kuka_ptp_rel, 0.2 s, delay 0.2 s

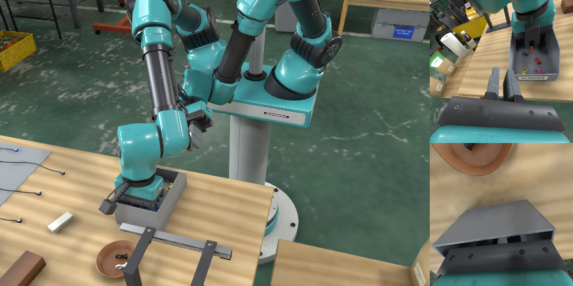R joints -16 59 77 -32 47 36, 771 -79 21, 14 -3 -99, 2 -100 3, 18. L joints -29 49 131 -130 79 -50, 585 -24 102, 91 27 -31, 9 -87 -49, 12. Camera 1268 272 693, -74 -25 -62, -32 95 -1

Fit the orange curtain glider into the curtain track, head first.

R: PTP_REL {A1 0.02, A2 -0.10, A3 0.26, A4 -0.18, A5 -0.36, A6 0.19}
